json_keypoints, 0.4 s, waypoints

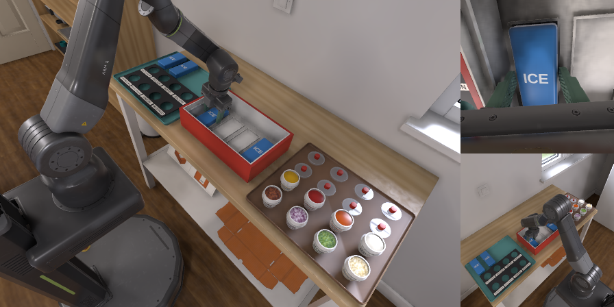R 548 -9 38, 0 19 -98, 0 -98 -19, 60. Base. Camera 55 -548 689, 48 42 -77, 72 -69 7
{"arm": {"points": [548.7, -31.6, 156.0, 548.3, 30.1, 45.7, 548.5, -48.0, 30.7]}, "base": [0.0, 0.0, 0.000]}

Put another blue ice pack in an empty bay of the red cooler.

{"arm": {"points": [551.3, -27.3, 228.3, 550.7, 32.0, 116.6, 550.9, -46.4, 103.3]}, "base": [-0.1, -0.1, 0.000]}
